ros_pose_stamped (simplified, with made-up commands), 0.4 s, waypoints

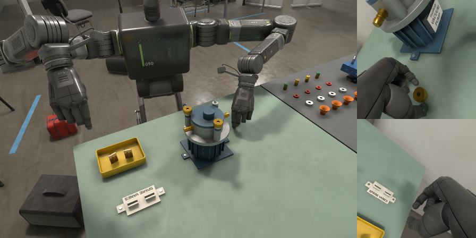R 565 -219 1050, 0 1 -100, 97 26 0, 7, tips 15 31 124, 15 63 125, 6 44 74, -10 40 66, -22 39 60. L 403 256 816, 0 0 -100, -87 50 0, 23, tips 15 -21 124, 15 -73 125, 6 -44 74, -10 -40 66, -21 -39 60. Base. Camera 1037 -51 1417, -76 10 -65, 17 98 -5
right_pose: {position: {x: 0.5647, y: -0.2192, z: 1.0496}, orientation: {x: -0.608, y: -0.794, z: -0.002, w: 0.002}}
right_gripper: {position: 0.0071}
right_thumb: {thumb_x: 0.0150, thumb_y: 0.0312, thumb_z: 0.1241}
right_index: {index_x: 0.0154, index_y: 0.0627, index_z: 0.1251}
right_middle: {middle_x: 0.0063, middle_y: 0.0437, middle_z: 0.0741}
right_ring: {ring_x: -0.0099, ring_y: 0.0401, ring_z: 0.0660}
right_little: {little_x: -0.0216, little_y: 0.0387, little_z: 0.0597}
left_pose: {position: {x: 0.4034, y: 0.2560, z: 0.8163}, orientation: {x: -0.502, y: 0.865, z: 0.001, w: 0.001}}
left_gripper: {position: 0.0225}
left_thumb: {thumb_x: 0.0151, thumb_y: -0.0210, thumb_z: 0.1241}
left_index: {index_x: 0.0153, index_y: -0.0734, index_z: 0.1249}
left_middle: {middle_x: 0.0061, middle_y: -0.0435, middle_z: 0.0744}
left_ring: {ring_x: -0.0101, ring_y: -0.0400, ring_z: 0.0662}
left_little: {little_x: -0.0214, little_y: -0.0391, little_z: 0.0597}
base: {forward: 0.0000, left: 0.0000, turn_left: 0.000}

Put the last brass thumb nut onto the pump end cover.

right_pose: {position: {x: 0.5648, y: -0.2193, z: 1.0495}, orientation: {x: -0.608, y: -0.794, z: -0.002, w: 0.002}}
right_gripper: {position: 0.0073}
right_thumb: {thumb_x: 0.0144, thumb_y: 0.0314, thumb_z: 0.1246}
right_index: {index_x: 0.0154, index_y: 0.0627, index_z: 0.1246}
right_middle: {middle_x: 0.0061, middle_y: 0.0430, middle_z: 0.0734}
right_little: {little_x: -0.0213, little_y: 0.0388, little_z: 0.0598}
left_pose: {position: {x: 0.4034, y: 0.2561, z: 0.8163}, orientation: {x: -0.502, y: 0.865, z: 0.001, w: 0.001}}
left_gripper: {position: 0.0000}
left_thumb: {thumb_x: 0.0151, thumb_y: -0.0281, thumb_z: 0.1239}
left_index: {index_x: 0.0153, index_y: -0.0645, index_z: 0.1248}
left_middle: {middle_x: 0.0061, middle_y: -0.0436, middle_z: 0.0746}
left_ring: {ring_x: -0.0102, ring_y: -0.0400, ring_z: 0.0654}
left_little: {little_x: -0.0211, little_y: -0.0392, little_z: 0.0599}
